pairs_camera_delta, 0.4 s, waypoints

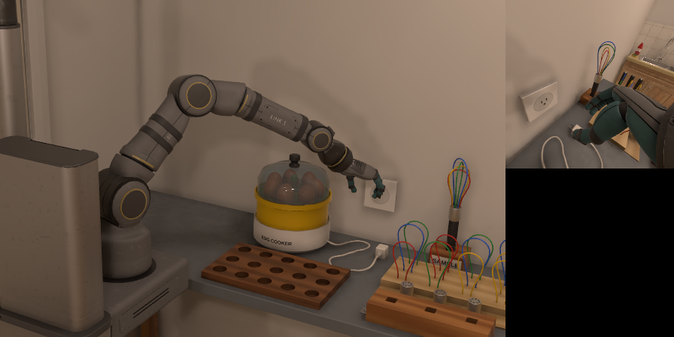R 273 53 1923, 13 65 75, 95 12 -27, 39, tips 13 13 105, 18 65 106, 4 65 106. Base. Camera 1701, 3 -94 -33

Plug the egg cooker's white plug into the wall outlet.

position x=+39 y=+100 z=+9 rotation rx=+4.7 ry=+8.7 rz=+4.6 grip=+1 thumb thumb_x=+0 thumb_y=+0 thumb_z=+0 index index_x=+0 index_y=+0 index_z=+0 | base forward=+0 left=+0 turn_left=+0.0
